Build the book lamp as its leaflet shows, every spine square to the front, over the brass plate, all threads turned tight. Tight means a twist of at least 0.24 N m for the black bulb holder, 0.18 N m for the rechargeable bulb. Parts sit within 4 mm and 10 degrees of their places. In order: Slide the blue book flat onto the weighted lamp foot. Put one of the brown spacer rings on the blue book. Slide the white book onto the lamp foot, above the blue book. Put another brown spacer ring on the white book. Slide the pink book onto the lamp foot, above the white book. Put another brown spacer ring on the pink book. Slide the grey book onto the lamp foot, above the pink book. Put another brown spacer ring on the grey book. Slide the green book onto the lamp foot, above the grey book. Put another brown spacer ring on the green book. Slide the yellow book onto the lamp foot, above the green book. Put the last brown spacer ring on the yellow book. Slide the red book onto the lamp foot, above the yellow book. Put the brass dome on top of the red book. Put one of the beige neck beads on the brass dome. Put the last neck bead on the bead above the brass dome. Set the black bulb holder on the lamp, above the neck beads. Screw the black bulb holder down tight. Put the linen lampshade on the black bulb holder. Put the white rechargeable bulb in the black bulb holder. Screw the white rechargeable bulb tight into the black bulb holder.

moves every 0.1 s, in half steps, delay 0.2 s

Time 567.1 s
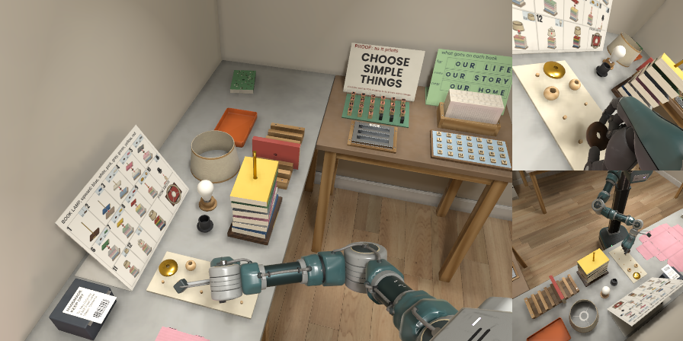C544 R471743394500600500484500599023t516520606i517573608m506544568r491540560l479539554e559699379

R521400514499462498500t501503500m500501499r500501499l500501499e545442531
R520398517499462498500e543440528
R519396520500462500500e539442523
R518394522500462500500
R519394524498462501500
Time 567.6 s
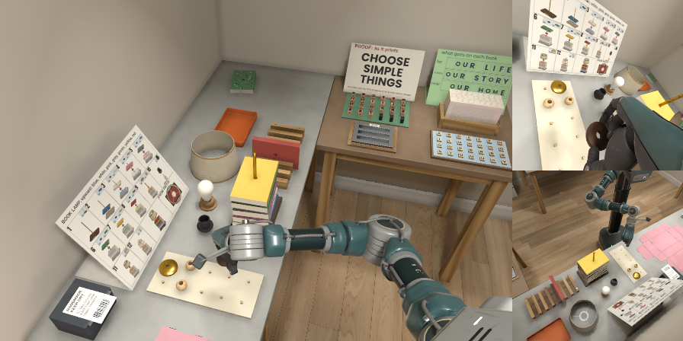C544 R476714398501600500448500585023t517520607i517573608m507545565r490542558l478541552e572682388

R515396526498464501500
R514406527500468500500
R509430522500474500500
R506456517500480500500
R505480509500488500500
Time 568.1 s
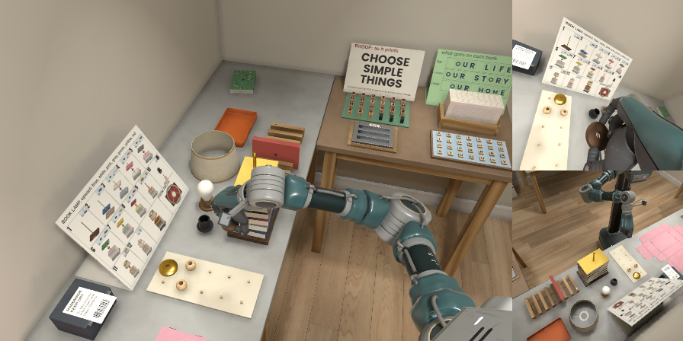C544 R480688406500600500424500565023t517520607i517573608m507545565r490542558l478541552e576672391

hold
hold
hold
hold
hold
R501500497
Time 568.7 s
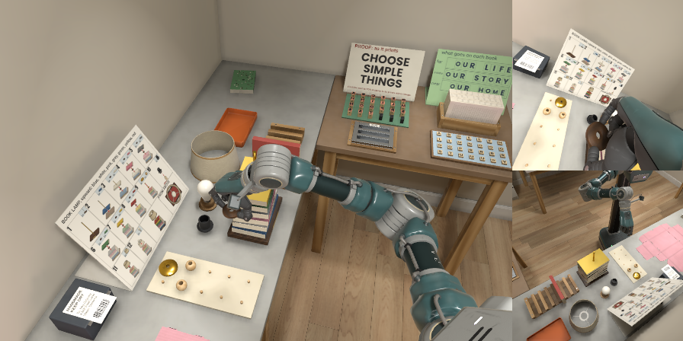C544 R481685408500600500419500559023t517520607i517573608m507545565r490542558l478541552e576671391

hold
R501500497
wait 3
B501496500
B503490500
B505482500
B507475500
B508468500
